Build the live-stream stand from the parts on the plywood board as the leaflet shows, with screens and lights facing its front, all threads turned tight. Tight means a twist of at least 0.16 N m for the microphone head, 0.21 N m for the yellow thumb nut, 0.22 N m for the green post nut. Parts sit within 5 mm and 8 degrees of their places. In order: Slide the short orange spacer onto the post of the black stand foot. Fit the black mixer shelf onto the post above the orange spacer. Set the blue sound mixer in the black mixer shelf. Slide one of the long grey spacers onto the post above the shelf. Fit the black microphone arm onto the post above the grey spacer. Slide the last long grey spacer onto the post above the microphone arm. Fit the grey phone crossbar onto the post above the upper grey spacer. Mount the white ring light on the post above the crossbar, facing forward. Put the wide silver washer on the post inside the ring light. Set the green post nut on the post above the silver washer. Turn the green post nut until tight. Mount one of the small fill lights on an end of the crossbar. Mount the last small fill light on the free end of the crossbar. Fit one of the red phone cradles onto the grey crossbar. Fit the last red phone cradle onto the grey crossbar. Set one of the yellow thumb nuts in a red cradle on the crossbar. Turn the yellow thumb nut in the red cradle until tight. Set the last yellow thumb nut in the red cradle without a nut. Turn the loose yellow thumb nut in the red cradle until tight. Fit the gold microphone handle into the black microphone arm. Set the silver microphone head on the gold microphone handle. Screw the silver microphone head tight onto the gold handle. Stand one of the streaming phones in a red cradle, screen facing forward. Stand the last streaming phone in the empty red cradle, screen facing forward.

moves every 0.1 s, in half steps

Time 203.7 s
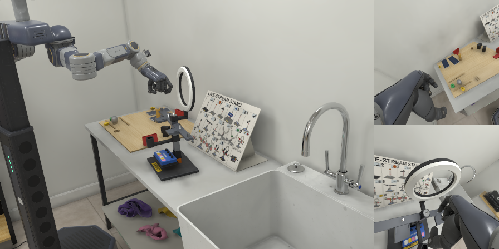C521 R459620662501600502594499465023t516520607i517574607m506543574r490540566l478539559e395570601 L323610813507599487413499450034t515488624i515421625m506456574r490460566l479461559e232598786

R474472520504466499500 L543590513507474502500
R474474520504464501500e469506486 L545590514507474502500t500502500i499500500
R476474519504464501500e476570494 L544590515505472503500t500496500i500506500
R476476517504466501500e484612509 L544592515505472503500t500499500i500500501
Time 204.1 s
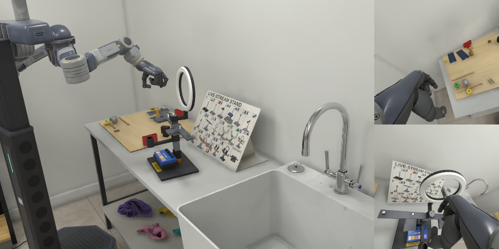C521 R453614667501600505600500491023t516520607i517574607m506543574r490540566l478539559e389575598 L333630817506599491425499434032t515486625i515423625m506456574r490460566l479461559e239607785

R476478517504466501500e490598517 L543592513507472502500t500493499i501506499
R478476517502466499500e494562514 L544590515507470504500t499500500i500498500
R477476515502466499500e495542512 L544590515505472505500
R476476517504464501500e496528509 L544592515504472505500t500502500
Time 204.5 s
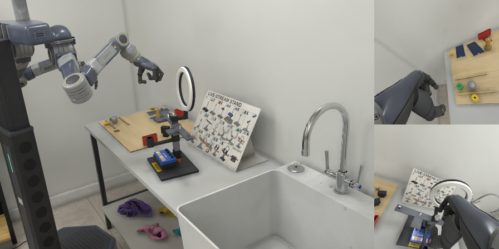C521 R449609671499600507599500517023t516520607i517574607m506543574r490540566l478539559e387591601 L343651820505600496440500420028t515483624i515424625m506456574r490460566l479461559e249618785

R476476519504464501500e503524512 L544592515503474503500t500501500
R478476517502466501500e511528516 L544592515505476503500
R478476517502466501500e516524520 L542592517505476503500
R478476518503466503500e516510512 L542590517503478503500
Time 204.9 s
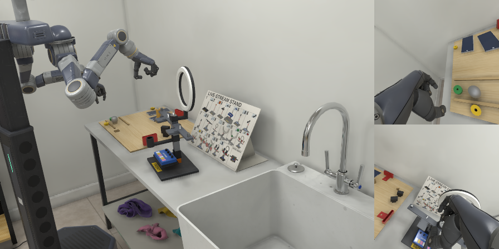C521 R444604675496600509590500543023t516520607i517574607m506543574r490540566l478539559e388597604 L353671824502600499456500410029t515484624i515423625m506456574r490460566l479461559e263625783

R476476519503466503500 L539586514503482503500
R476476519502466501500 L535576513502484501500
R476474519502466501500 L526556511502490501500
R474472520503464503500 L515536508500494500500
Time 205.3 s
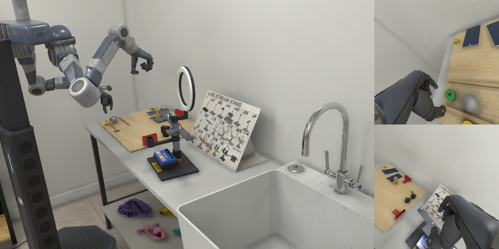C521 R439598680492599509576500565023t516520607i517574607m506543574r490540566l478539559e392596605 L361687826500600500465500406029t515484624i515423625m506456574r490460566l479461559e275628783

R472472520503464503500 L505518505500496500500
R471472523503466503500
R471470524503466503500e527478509
R470468525502466501500
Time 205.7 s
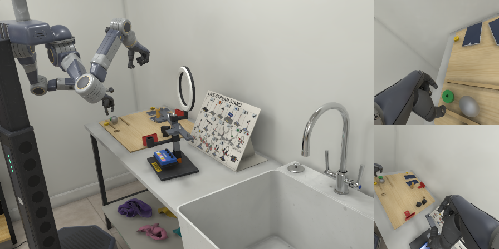C521 R433592685487599508556500583023t516520607i517574607m506543574r490540566l478539559e397592607 L362690827499600500467500406029t515484624i515423625m506456574r490460566l479461559e277628783

R468466526502468501500
R470468525501474504500
R475474521501480504500
R481480515501486502500
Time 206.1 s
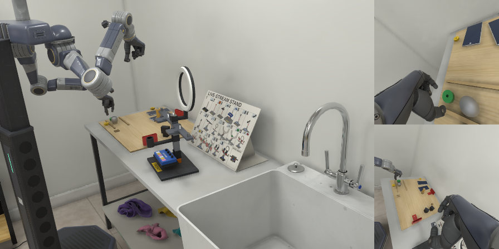C521 R427586690484599506538500593023t516520607i517574607m506543574r490540566l478539559e404588611 L362690827499600500467500406029t515484624i515423625m506456574r490460566l479461559e277628783

R488488508500492500500
hold
hold
hold
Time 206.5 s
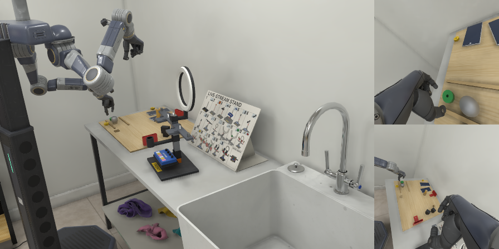C521 R426584691484599506534500594023t516520607i517574607m506543574r490540566l478539559e405586611 L362690827499600500467500406029t515484624i515423625m506456574r490460566l479461559e277628783

L502508499
L506520500
L508526498
L508526498501502498500e512500505
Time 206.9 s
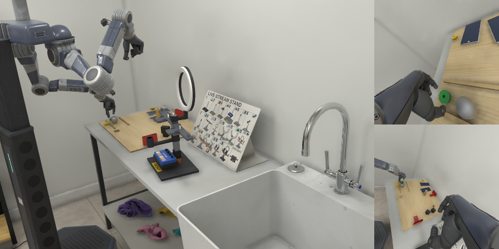C521 R426584691484598506534500594023t516520607i517574607m506543574r490540566l478539559e405587611 L364694827500600500467500406029t515484624i515423625m506456574r490460566l479461559e279629783

L506524498
L502522499
L499520498
L499516498
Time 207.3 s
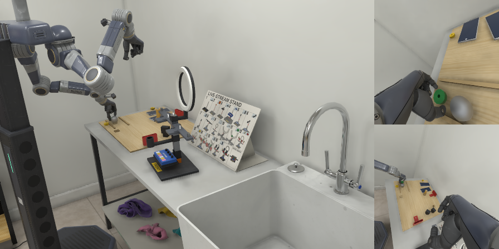C521 R426584691484598506534500594023t516520607i517574607m506543574r490540566l478539559e405587611 L365699827500600500466500406029t515484624i515423625m506456574r490460566l479461559e280629783

L498510501
hold
hold
Lt500495500i500504500
Li500505500
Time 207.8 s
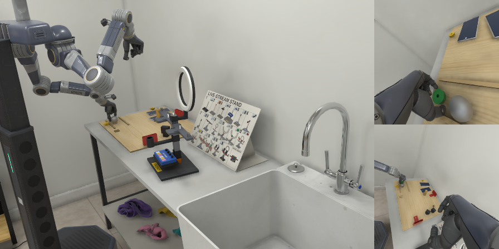C521 R426584691484598506534500594023t516520607i517574607m506543574r490540566l478539559e405587611 L365700827500600500466500406027t515482624i515424625m506456574r490460566l479461559e281629783

Lt500495500
Lt500496500i499505500
Lt500496500i499505500
Lt500496500i500505500
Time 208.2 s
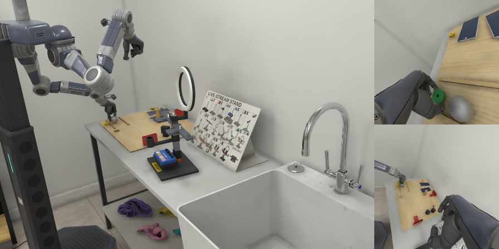C521 R426584691484598506534500594023t516520607i517574607m506543574r490540566l478539559e405587611 L365700827500600500466500406020t515478625i515429626m506456574r490460566l479461559e281629783

Lt500501500i500501500
Lt500495499i501506499
Lt501489497i501511497m501500497r500500497l500500498
Lt501485496i502515496
Lt501486497m500500497l500500497
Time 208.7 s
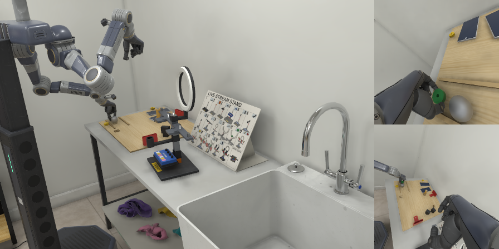C521 R426584691484598506534500594023t516520607i517574607m506543574r490540566l478539559e405587611 L365700827500600500466500406018t515476624i515431625m507456571r490460563l479461557e281629783

Lt501486497m500500497r500500497
Lm500500497l501499498
Lm500500497r500500497l501499498
Lm500500497r500500497l500499498
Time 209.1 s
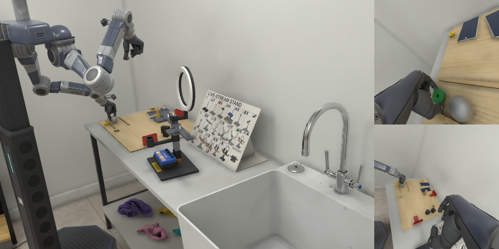C521 R426584691484598506534500594023t516520607i517574607m506543574r490540566l478539559e405587611 L365700827500600500466500406018t515476624i516431625m506456568r490460560l479460555e281629783

L498496499
L498486499m500500497r500499497l500500498
L498476499
L498462501m500500497l500499498
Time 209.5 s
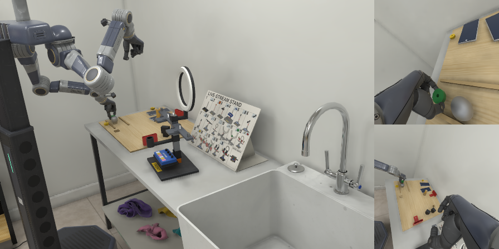C521 R426584691484598506534500594023t516520607i517574607m506543574r490540566l478539559e405587611 L365697827500600500466501406018t515476624i516431625m506456565r491459557l479460553e280629783

L498450501
L498438501m500499498r499499499e492488515
L498432501e491484519
L498444501e494488516
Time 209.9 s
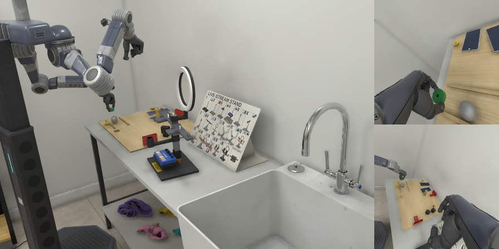C521 R426584691484598506534500594023t516520607i517574607m506543574r490540566l478539559e405587611 L365683827501600501466501406018t515476624i516431625m506455562r490458556l478458552e278627786

L498460501r500498499l500500499e499492511
L498480499
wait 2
L498498501
hold
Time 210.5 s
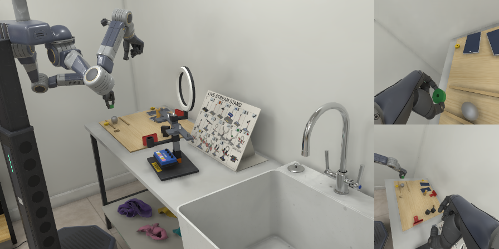C521 R426584691484598506534500594023t516520607i517574607m506543574r490540566l478539559e405587611 L365680827500600500466500406018t515476624i516431625m506455562r490457556l478458551e277626787

B499498499
B498493497
B496485495
B493476492
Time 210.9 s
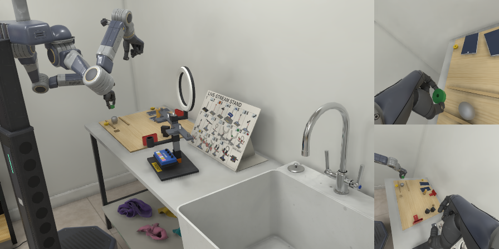C521 R427584689484599506535500594023t516520607i517574607m506543574r490540566l478539559e406587608 L367680824501600500466500406018t515476624i516431625m506455562r490457556l478458551e280626784

B490468489
B488462487
B486456485
B484451483
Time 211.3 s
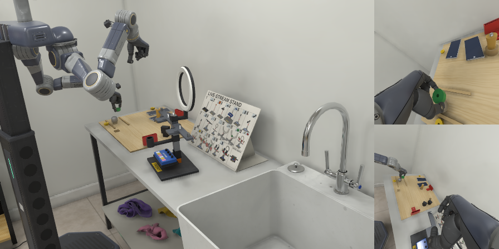C521 R435584667484598507539500592023t516520607i517574607m506543574r490540566l478539559e411587588 L381680806500600500462500408018t515476624i516431625m506455562r490457556l478458551e291626770

B483446481
B482443480
B481440479
B480439478
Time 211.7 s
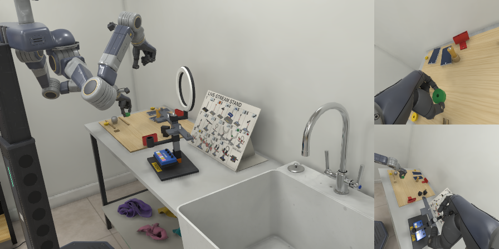C521 R445584636484599507544500590023t516520607i517574607m506543574r490540566l478539559e416587559 L399680778500600500456500410018t515476624i516431625m506455562r490457556l478458551e308626747

B480438478
B480439479
B481441479
B482444480
